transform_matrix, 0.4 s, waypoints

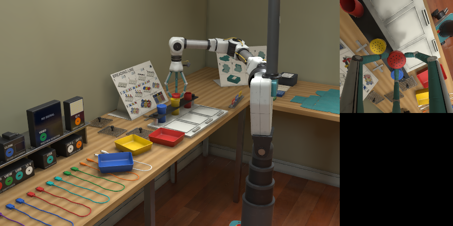R 544 -350 1019, 0 0 -100, -25 97 1, 52, tips 0 -31 198, 28 17 199, -28 17 199. Base. Camera -109 1902 1794, 27 -89 -35, -96 -29 0
matrix: -0.968 -0.250 -0.005 0.544 -0.250 0.968 0.005 -0.350 0.003 0.006 -1.000 1.019; gripper: 0.052; thumb: 0.000 -0.031 0.198; index: 0.028 0.017 0.199; middle: -0.028 0.017 0.199
base: 0.000 0.000 0.000

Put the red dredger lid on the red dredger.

matrix: -0.913 -0.407 0.000 0.531 -0.407 0.913 -0.004 -0.528 0.001 -0.004 -1.000 1.016; gripper: 0.036; thumb: 0.000 -0.018 0.195; index: 0.007 0.006 0.193; middle: -0.007 0.008 0.193
